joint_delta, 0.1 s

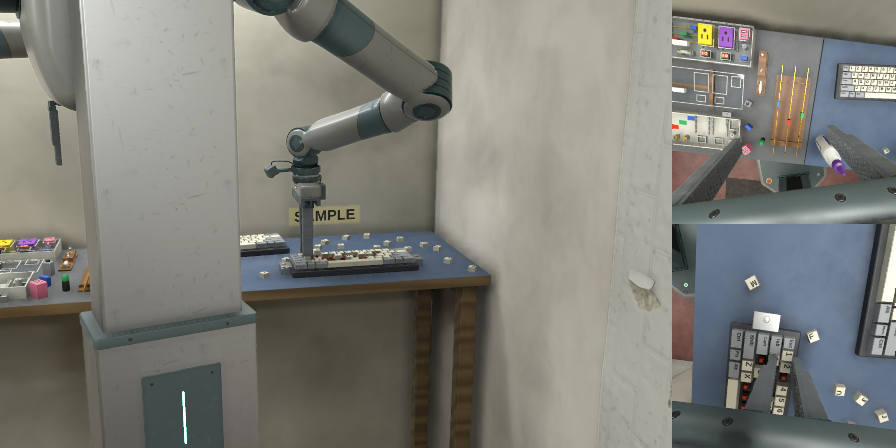R joints 9 64 -40 105 55 -71 -43, 407 -471 842, 0 0 -100, 97 -26 0, 21. L joints 77 14 -87 96 77 -91 81, 568 -18 1072, 0 0 -100, 0 -100 0, 128. Torso joints 915. Base. Camera -1197 268 1334, 87 -44 -24, -45 -89 0

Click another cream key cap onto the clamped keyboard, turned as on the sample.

R502502514516504479568502 L501502501504500499502500 B500500500
